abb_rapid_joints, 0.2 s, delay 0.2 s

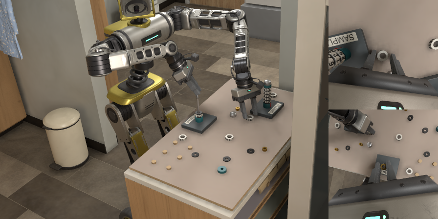R joints 113 40 -104 125 -100 63 57, 421 -64 173, 42 26 -87, 53 -85 0, 17. L joints 94 21 -109 76 -92 62 39, 566 85 38, 24 -8 -97, -31 -95 0, 40. Torso joints 432. Base. Camera 1522 -1225 1080, -64 56 -52, 71 70 -10
T_ROB_R: MoveAbsJ [112.6,40.1,-103.9,125.2,-100.5,63.1,57.4], vmax, fine, tool0;
T_ROB_R: g_MoveTo 16.5;
T_ROB_L: MoveAbsJ [93.9,21.2,-109.2,76.4,-91.8,61.6,39.2], vmax, fine, tool0;
T_ROB_L: g_MoveTo 39.8;
Set_torso [431.9];
Set_base [0.0,0.0,0.0];

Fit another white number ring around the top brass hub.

T_ROB_R: MoveAbsJ [112.0,40.3,-104.3,125.4,-101.4,62.8,57.7], vmax, fine, tool0;
T_ROB_R: g_MoveTo 0.0;
T_ROB_L: MoveAbsJ [93.0,21.0,-109.5,76.0,-92.4,60.8,39.3], vmax, fine, tool0;
Set_base [-0.2,0.1,0.0];
